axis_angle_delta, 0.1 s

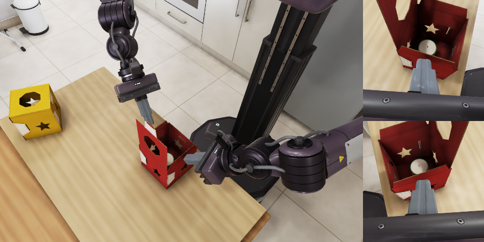R 496 -74 907, 19 68 -71, 96 -26 0, 0. L 499 88 908, 18 -68 -71, -97 -25 0, 0. Base. Camera 763 289 1495, -45 -41 -79, -72 70 5

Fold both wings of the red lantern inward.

right position: 0.1 0.2 0.0
left position: 0.0 -0.3 0.0
base: 0.0 0.0 0.0
